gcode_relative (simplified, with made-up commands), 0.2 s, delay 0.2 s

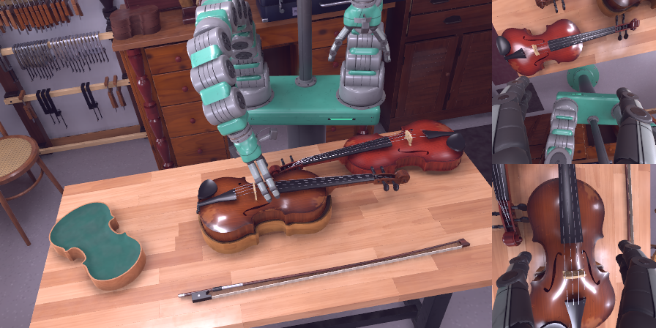R 699 -66 144, 7 37 -93, 95 25 17, 126, tips 0 -75 146, 12 74 147, -12 74 147. L 401 171 332, 0 0 -100, 0 -100 0, 126, tips 0 75 145, 12 -74 147, -12 -74 147. Camera 1527 83 969, -72 -17 -67, -14 98 -11

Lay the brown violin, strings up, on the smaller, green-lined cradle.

T1 G91 G1 X1.4 Y-0.2 Z-24.8 A0.5 B-0.1 C0.5 S126.1
